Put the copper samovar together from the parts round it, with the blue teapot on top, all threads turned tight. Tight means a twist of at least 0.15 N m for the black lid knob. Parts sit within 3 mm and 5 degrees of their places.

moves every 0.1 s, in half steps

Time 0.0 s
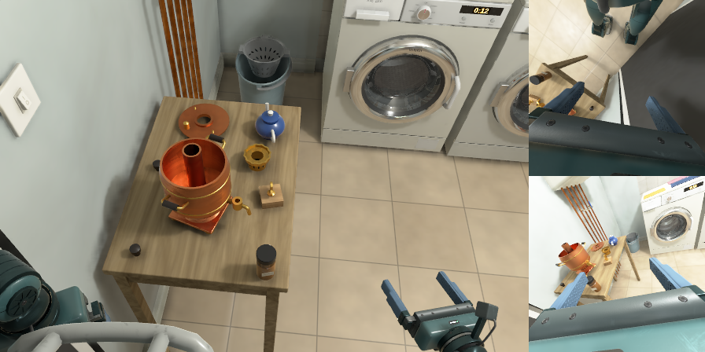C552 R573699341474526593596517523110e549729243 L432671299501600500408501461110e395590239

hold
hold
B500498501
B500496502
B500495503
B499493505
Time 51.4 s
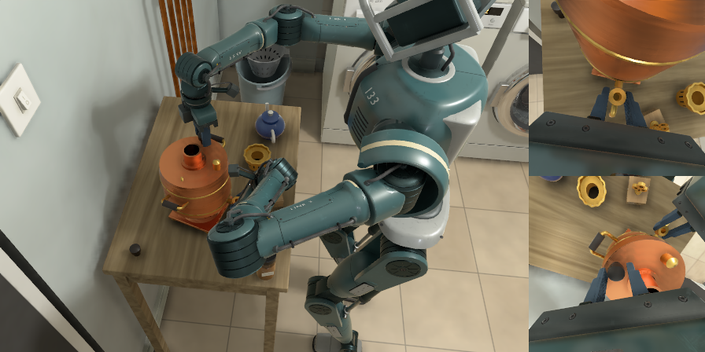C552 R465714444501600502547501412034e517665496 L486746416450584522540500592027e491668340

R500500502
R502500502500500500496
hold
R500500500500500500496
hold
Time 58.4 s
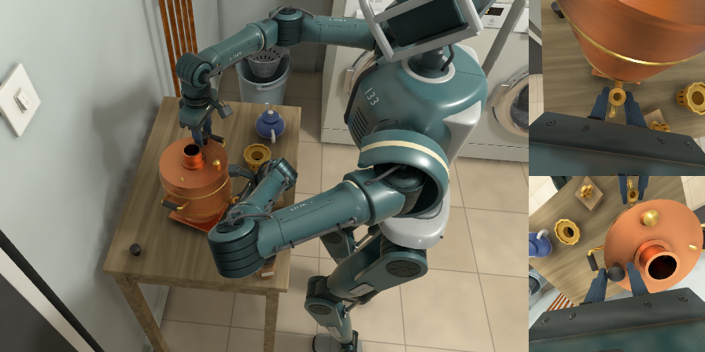C552 R465714444502600501469501405035e517666497 L486746416450584522540500592027e491668340

R500498500500390500500
R500500500500388500500
R500500500500398500500
R500500500500436500500
hold
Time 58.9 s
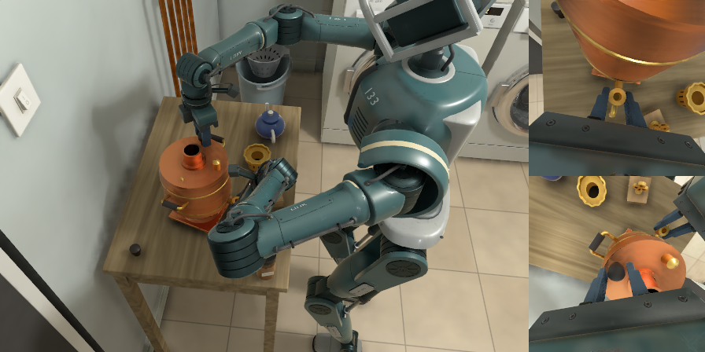C552 R465714444501600502547501412035e517665497 L486746416450584522540500592027e491668340

hold
R500500500500500500496
hold
R500500500500500500496
R500500502500500500496
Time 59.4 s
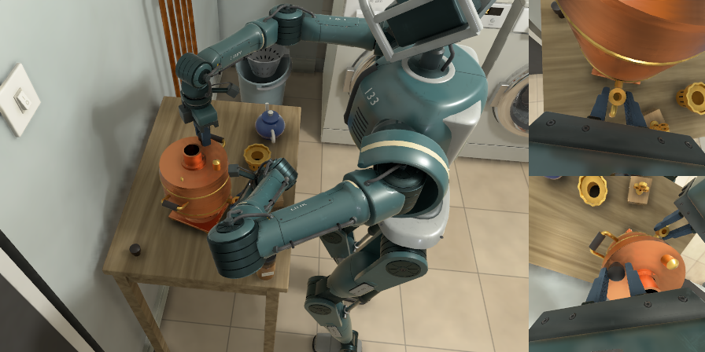C552 R465714444501600502548501412028e517665496 L486746417450584522540500592027e491668340

hold
R500500502500502500496
hold
R500500502500500500496
R500500500500506500500
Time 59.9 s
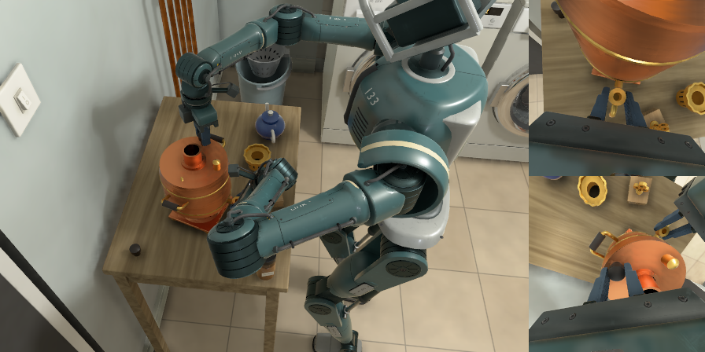C552 R465714444501600502547501412026e517665497 L486746417450584522540500592027e491668340

R500502500500546500500
R500502500500586500500e500510498
R500504500500604500500
R500506500500608500500
R500508500500610500500
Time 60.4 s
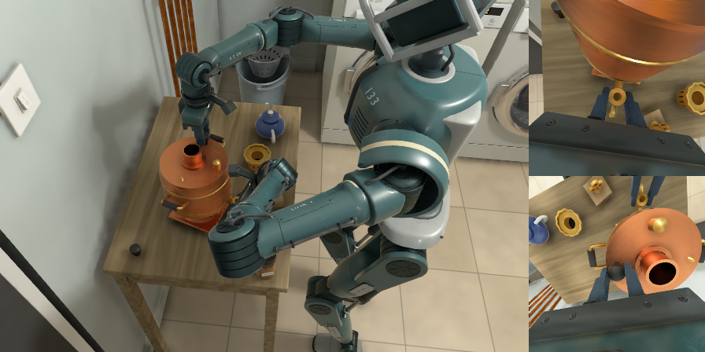C552 R465714445502600501466502406026e517666496 L486746417450584522540500592027e491668340

R500508500500608500500
R500510500502608500500
R500510500502610500500
R500510500502610500500
R500510500502608500500
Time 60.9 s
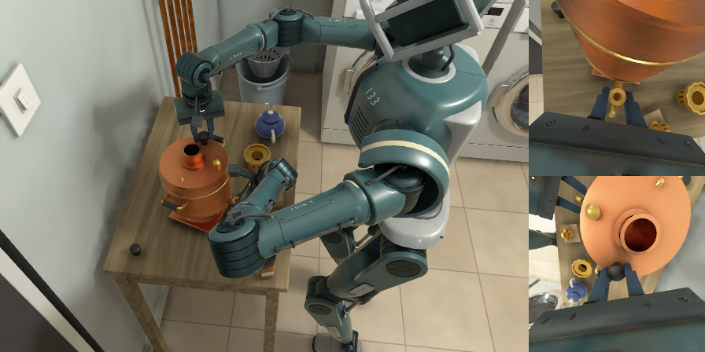C552 R465714445501600501402502480026e517667497 L486746417450584522540500592027e491668340

R500510500502608500500e500512498
R500510500502610500500e500514498
R498510500502608500500e500514496
R498510500502608500500
R498510500502608500500
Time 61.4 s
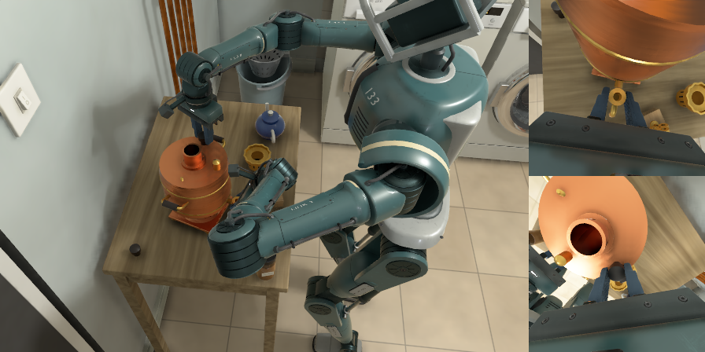C552 R466714445502600501431501573026e517669496 L486746417450584522540500592027e491668340

R500510500502610500500
R498510500502610500500
R498508500502602500500
R498508502502564500500
hold
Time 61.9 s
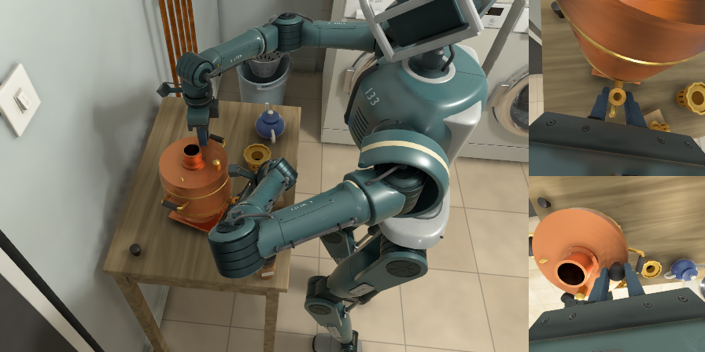C552 R466714444501600500504500600026e517670496 L486746417450584522540500592027e491668340

R500508502502504500500
hold
hold
R498508502502530500500
R500508502502562500500
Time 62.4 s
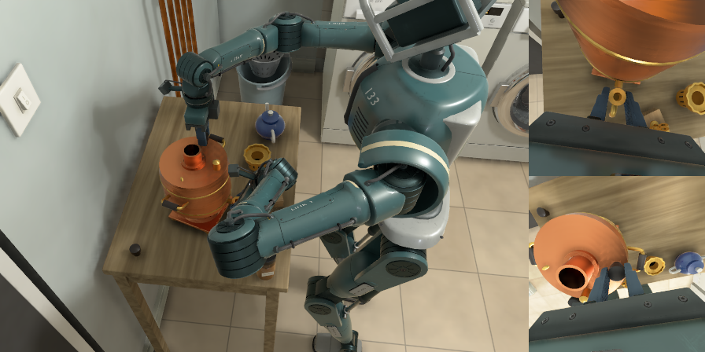C552 R466714444501600500520500598026e517670496 L486746417450584522540500592027e491668340

R500508502502574500500
R500508502502576500500
R500508502502576500500e500514496
R500508502502572498500
R500508502502544498500
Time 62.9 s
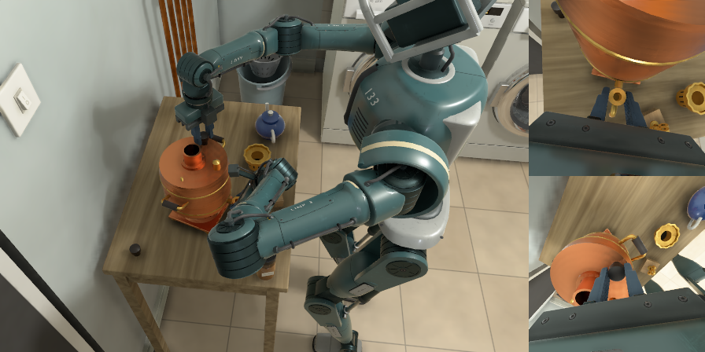C552 R466714444501600500576499564026e517672496 L486746417450584522540500592027e491668340

hold
R500508502502502498500
hold
R500508502502506498500
R500508502502536498500
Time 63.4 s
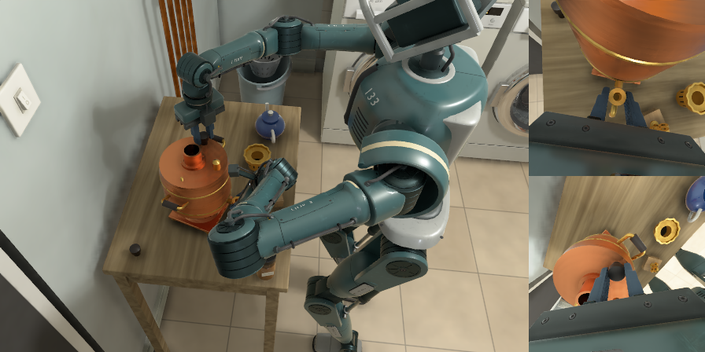C552 R466714444501600500582499558026e517672496 L486746417450584522540500592027e491668340

R500508502502568498500
R500508502502584498500
R500508502502586498500
R500508502502586498500
R502508502502582498500
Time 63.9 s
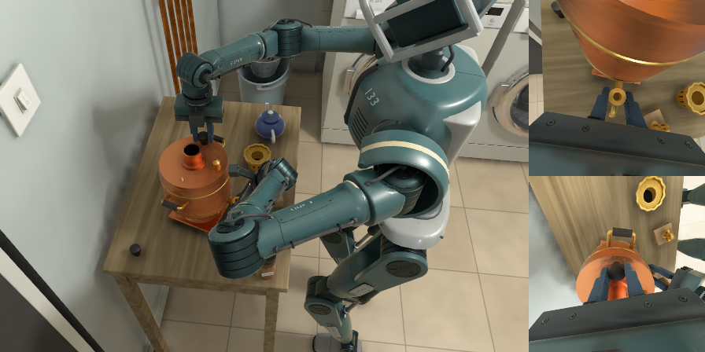C552 R465715444501600501599499484026e517674495 L486746417450584522540500592027e491668340

R502508502502552498500
hold
hold
R502508502
R502508502500500498510
R502508502500500498508
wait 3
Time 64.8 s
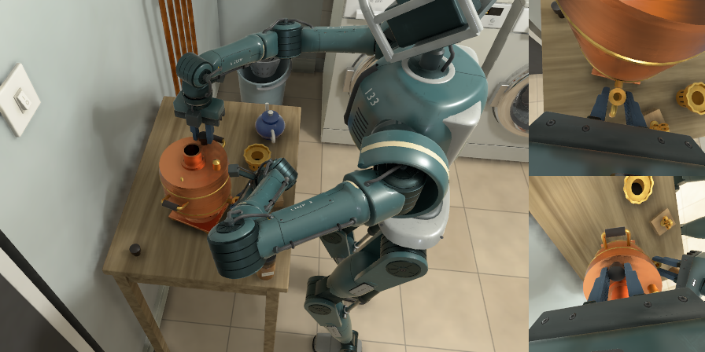C552 R465715444501600501595500469026e517674495 L486746417450584522540500592027e491668340

hold
hold
hold
R500500500500492500500
R500500500500454500500
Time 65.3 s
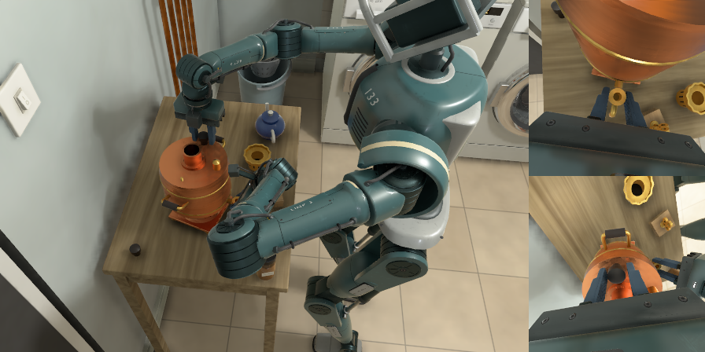C552 R466716444501600501596499471034e517675495 L486746417450584522540500592027e491668340

R500500500500414500500
R500498502500396500500
R500498502500392500500
R500498502498390500500
R502500500498392500500e500500502
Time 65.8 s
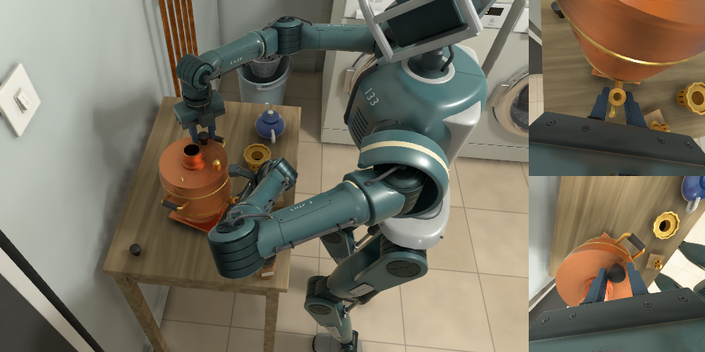C552 R466715444501600501581498559034e517672496 L486746417450584522540500592027e491668340

R500500500500392500500
R500500500500392500500
R500500502500392500500
R500500502500390500500
R500500502498392498500
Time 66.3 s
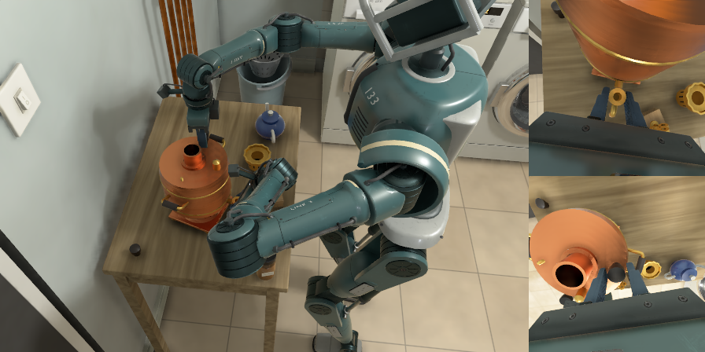C552 R466715444501600502493498600034e517670496 L486746417450584522540500592027e491668340

R498498502498392498500
R498500502500392500500
R500500500500392500500
R500498500498392500500
R500498500498392500500
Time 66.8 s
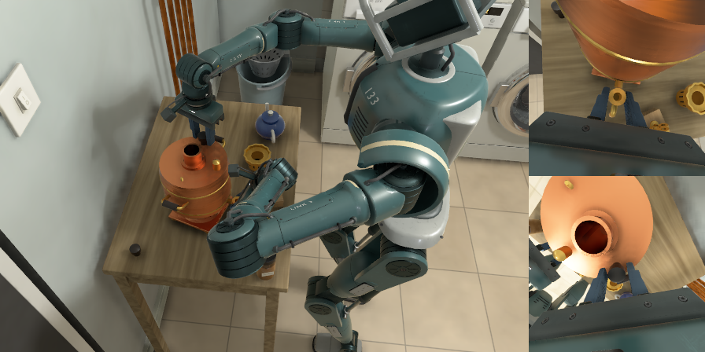C552 R465715445501600501412500547034e517668497 L486746417450584522540500592027e491668340

R500500500500390500500
R500500500500392498500
R500500500498392498500
R498500500498390500500e500502500
R498498500500392500500
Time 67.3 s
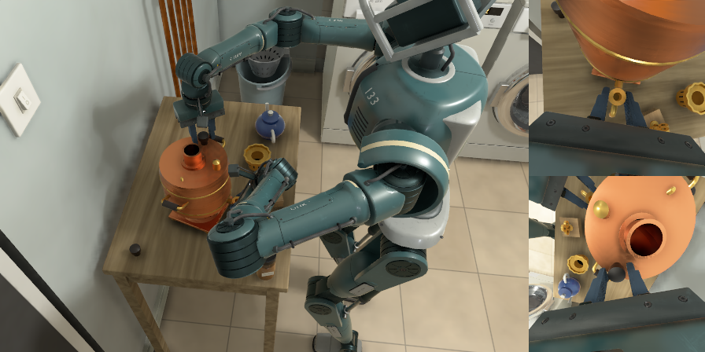C552 R465715445501600501414502449034e517667497 L486746417450584522540500592027e491668340

R500498500500392500500
R500498500500392500500
R502500500500392498500
R502500500498390498500
R500500500498390498500
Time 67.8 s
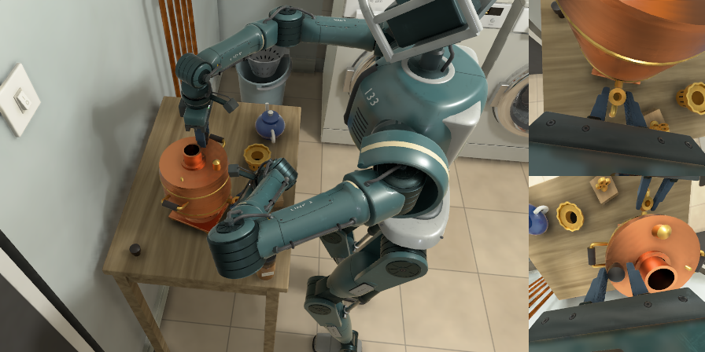C552 R465714444502600501498501400034e517666497 L486746417450584522540500592027e491668340

R500500502500392500500
R500500500500400500500
R500500500500436500500
hold
R500500500500496500500
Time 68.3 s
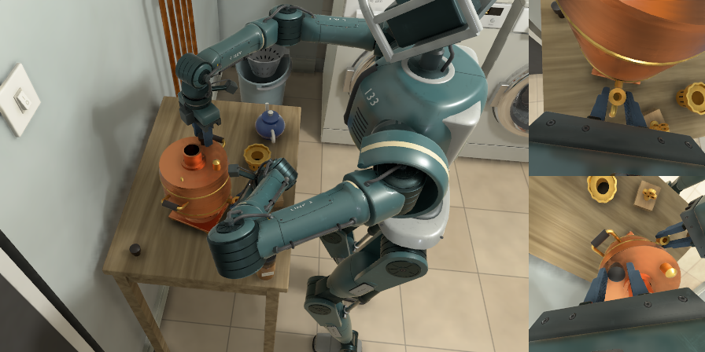C552 R465714444501600502562500421034e517665496 L486746417450584522540500592027e491668340

R500500500500500500496
hold
R500500502500500500496
hold
R500500502500500500496
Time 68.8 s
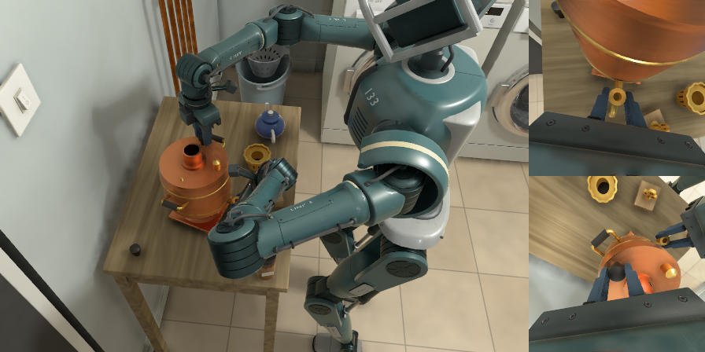C552 R465714444501600502562500422027e517665496 L486746417450584522540500592027e491668340

hold
R500500500500508500496
R500502500500540500500
R500502502500574500500
R500504502500590500500
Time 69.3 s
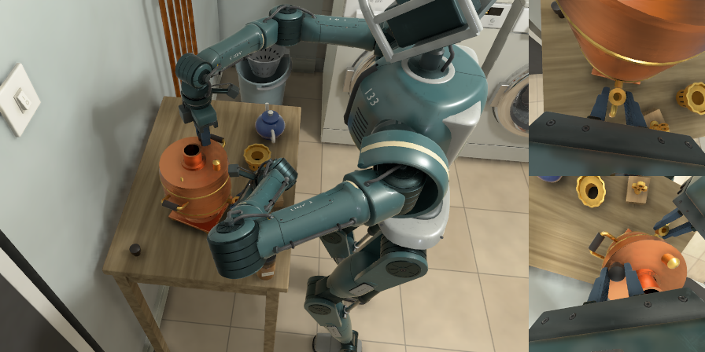C552 R465714444501600501537501407027e517665496 L486746417450584522540500592027e491668340

R500506502500588500500
R500506500500556500500
R500506500500520500500
hold
hold
